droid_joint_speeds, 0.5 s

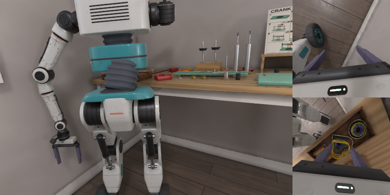R joints 104 4 -101 97 -77 79 -14, 372 50 928, 0 0 -100, 97 25 0, 75. L joints -7 40 -77 49 12 -9 69, 40 401 361, 0 0 -100, 0 100 0, 128. Torso joints 344. Base. Camera -816 -193 988, 96 8 -26, 7 -100 -7

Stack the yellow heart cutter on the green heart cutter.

[0.00, 0.00, 0.00, 0.00, 0.00, 0.00, 0.00, 0.44, 0.01, 0.00, -0.01, -0.01, 0.01, 0.00, 0.00, 0.00, 0.000, 0.000, 0.000, 0.027]
